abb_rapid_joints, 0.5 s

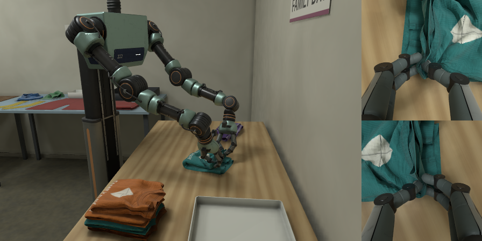R joints 39 -6 33 26 -69 -5, 599 -67 45, 5 48 -88, 100 -2 4, 0, tips 0 -6 143, 12 8 145, -12 9 145. L joints 38 -6 36 25 -70 -3, 598 66 47, 6 -48 -88, -100 -3 -5, 0, tips 0 6 144, 12 -8 146, -12 -9 146. Torso joints 856. Base. Camera 1032 -1108 565, -47 83 -28, 87 49 -3
T_ROB_R: MoveAbsJ [39.3,-5.5,32.7,26.0,-69.2,-5.2], vmax, fine, tool0;
T_ROB_R: g_MoveTo 0.0;
T_ROB_R: Set_thumb [0.0,-6.0,142.9];
T_ROB_R: Set_index [11.5,7.8,144.6];
T_ROB_R: Set_middle [-11.5,8.9,145.2];
T_ROB_L: MoveAbsJ [37.5,-5.7,36.1,25.4,-70.2,-3.4], vmax, fine, tool0;
T_ROB_L: g_MoveTo 0.0;
T_ROB_L: Set_thumb [0.0,6.5,143.5];
T_ROB_L: Set_index [11.5,-7.8,145.6];
T_ROB_L: Set_middle [-11.5,-8.8,145.7];
Set_torso [856.4];
Set_base [0.0,0.0,0.0];

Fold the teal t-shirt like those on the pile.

T_ROB_R: MoveAbsJ [32.1,-6.2,45.7,23.6,-68.1,-2.4], vmax, fine, tool0;
T_ROB_R: g_MoveTo 21.2;
T_ROB_R: Set_thumb [0.0,-20.2,145.8];
T_ROB_R: Set_index [11.5,17.5,146.6];
T_ROB_R: Set_middle [-11.5,18.0,147.2];
T_ROB_L: MoveAbsJ [31.2,-6.3,47.2,23.6,-68.2,-1.2], vmax, fine, tool0;
T_ROB_L: g_MoveTo 19.5;
T_ROB_L: Set_thumb [0.0,18.1,146.0];
T_ROB_L: Set_index [11.5,-17.1,146.6];
T_ROB_L: Set_middle [-11.5,-16.4,146.8];
Set_base [-0.3,0.0,0.0];
